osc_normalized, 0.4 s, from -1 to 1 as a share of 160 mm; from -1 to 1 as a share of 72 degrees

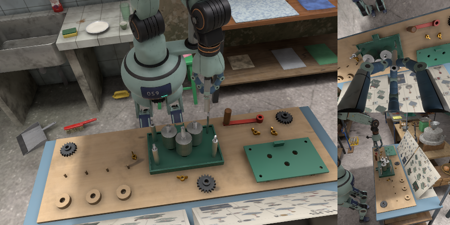R 388 164 251, 1 0 -100, 69 72 1, 12, tips 0 -13 146, 12 7 145, -13 7 146. Base. Camera 954 20 795, -68 2 -74, 11 99 -8

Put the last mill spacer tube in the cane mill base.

[-0.010, 0.042, -0.028, 0.000, 0.000, 0.000, 1.00, 0.000, 0.000, 0.000, 0.004, -0.003, 0.010, 0.000, 0.000, 0.000, 0.000, 0.000, 0.000]
